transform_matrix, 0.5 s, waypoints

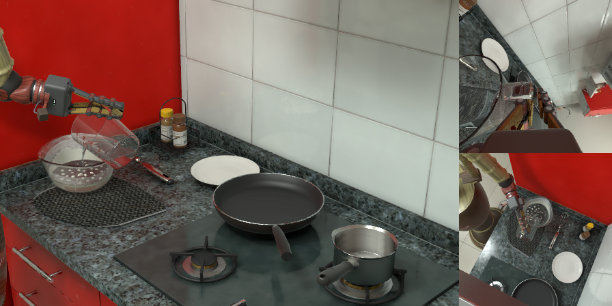R 400 372 263, 97 5 -22, 23 -26 94, 8. Camera 771 -1302 898, -5 91 -41, 100 5 0
matrix: 0.009 0.230 0.973 0.400 0.965 -0.259 0.052 0.372 0.264 0.938 -0.224 0.263; gripper: 0.008

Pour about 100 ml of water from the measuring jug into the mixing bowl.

matrix: -0.006 0.209 0.978 0.396 0.968 -0.244 0.058 0.374 0.251 0.947 -0.201 0.265; gripper: 0.000
